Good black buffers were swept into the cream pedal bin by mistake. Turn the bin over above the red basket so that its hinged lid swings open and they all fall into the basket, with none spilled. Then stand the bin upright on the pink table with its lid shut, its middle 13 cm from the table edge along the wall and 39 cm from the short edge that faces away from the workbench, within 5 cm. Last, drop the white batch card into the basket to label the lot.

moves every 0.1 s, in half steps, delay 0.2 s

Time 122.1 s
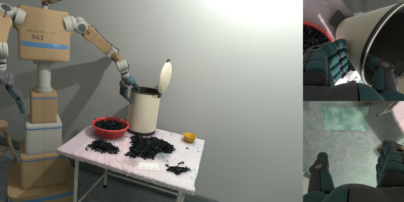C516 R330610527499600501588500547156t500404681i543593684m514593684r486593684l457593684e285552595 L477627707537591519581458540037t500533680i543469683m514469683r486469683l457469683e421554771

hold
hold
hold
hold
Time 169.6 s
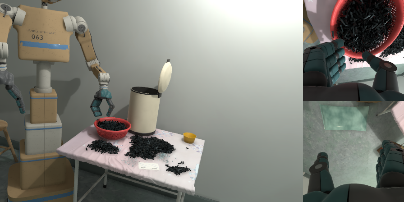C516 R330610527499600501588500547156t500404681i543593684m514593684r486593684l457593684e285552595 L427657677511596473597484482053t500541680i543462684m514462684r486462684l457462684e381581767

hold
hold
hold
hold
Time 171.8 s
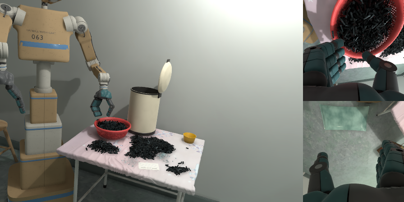C516 R330610527499600501588500547156t500404681i543593684m514593684r486593684l457593684e285552595 L427657677511596473597484482053t500541680i543462684m514462684r486462684l457462684e382581767

hold
L472504509
L449514516
L442526519
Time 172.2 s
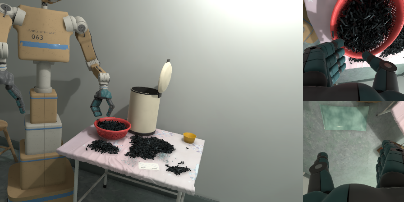C516 R330610527499600501588500547156t500404681i543593684m514593684r486593684l457593684e285552595 L427657677511596473597484481053t500541680i543462684m514462684r486462684l457462684e382581767

L451532515
L470532508
L488528503
L502518501
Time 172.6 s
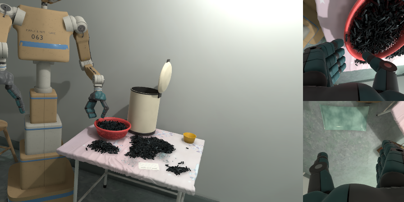C516 R330610527499600501588500547156t500404681i543593684m514593684r486593684l457593684e285552595 L416663680511596473597484482053t500541680i543462684m514462684r486462684l457462684e368584767

L510508498
L512500499
L510496498
L510494498
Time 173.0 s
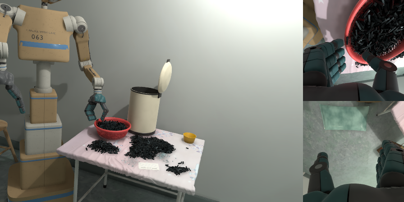C516 R330610527499600501588500547156t500404681i543593684m514593684r486593684l457593684e285552595 L417667680511596473597484482053t500541680i543462684m514462684r486462684l457462684e366585766

L510494498
L510494498
L511494496
L511496496
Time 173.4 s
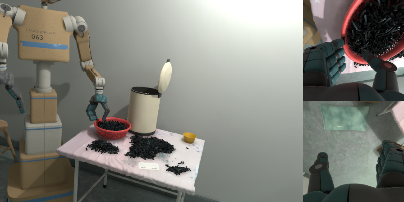C516 R330610527499600501588500547156t500404681i543593684m514593684r486593684l457593684e285552595 L420667679511596473597484482053t500541680i543462684m514462684r486462684l457462684e369584765

L513498495i500501500
L518498495
L521500492
L520502494
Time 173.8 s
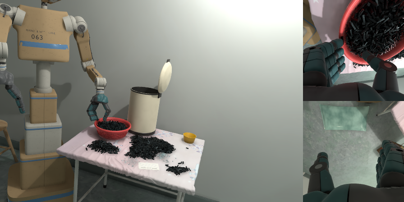C516 R330610527499600501588500547156t500404681i543593684m514593684r486593684l457593684e285552595 L422667679510596474597485482055t500541680i543460684m514460684r486460684l457460684e372584765

L520500496i500504500
L520496494
L523488493
L523474493i500505499
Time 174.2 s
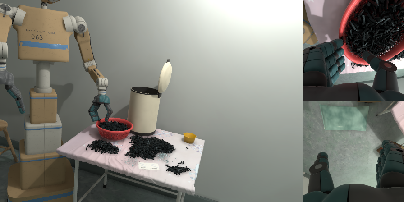C516 R330610527499600501588500547156t500404681i543593684m514593684r486593684l457593684e285552595 L425667678510596475597486483056t500541680i543459684m514459684r486459684l457459684e376584764

L520460494i500506499
L512450499i500503500
L504446500i500501500
L500464500i500499500
